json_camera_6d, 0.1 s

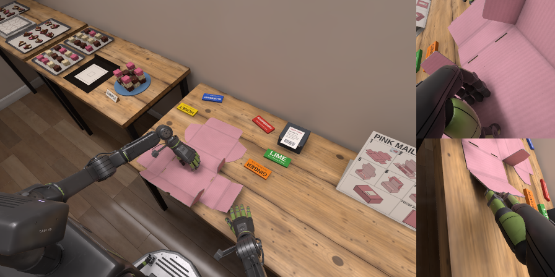R 140 381 974, 27 54 79, -23 -76 60, 28, tips 56 104 74, 27 144 95, 5 150 107, -18 145 97, -40 123 85. L -99 137 1191, 8 59 80, -85 -37 37, 43, tips 14 -18 124, 21 -76 125, 4 -76 125, -12 -79 122, -28 -81 109. Base. Camera 1842, -8 -60 -80
{"right": {"position": [0.140, 0.381, 0.974], "rotation": [-0.932, 0.352, 0.082, -0.235, -0.762, 0.603], "gripper": 0.028, "thumb": [0.056, 0.104, 0.074], "index": [0.027, 0.144, 0.095], "middle": [0.005, 0.150, 0.107], "ring": [-0.018, 0.145, 0.097], "little": [-0.040, 0.123, 0.085]}, "left": {"position": [-0.099, 0.137, 1.191], "rotation": [-0.515, 0.715, -0.472, -0.853, -0.374, 0.365], "gripper": 0.043, "thumb": [0.014, -0.018, 0.124], "index": [0.021, -0.076, 0.125], "middle": [0.004, -0.076, 0.125], "ring": [-0.012, -0.079, 0.122], "little": [-0.028, -0.081, 0.109]}, "base": [0.000, 0.000, 0.000]}

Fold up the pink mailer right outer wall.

{"right": {"position": [0.126, 0.369, 0.971], "rotation": [-0.929, 0.365, 0.067, -0.253, -0.755, 0.605], "gripper": 0.030, "thumb": [0.056, 0.104, 0.074], "index": [0.035, 0.147, 0.091], "middle": [0.004, 0.154, 0.102], "ring": [-0.017, 0.145, 0.097], "little": [-0.040, 0.123, 0.085]}, "left": {"position": [-0.104, 0.149, 1.205], "rotation": [-0.515, 0.710, -0.481, -0.855, -0.389, 0.343], "gripper": 0.046, "thumb": [0.015, -0.017, 0.124], "index": [0.021, -0.077, 0.126], "middle": [0.004, -0.077, 0.125], "ring": [-0.012, -0.079, 0.122], "little": [-0.028, -0.081, 0.109]}, "base": [0.000, 0.000, 0.000]}
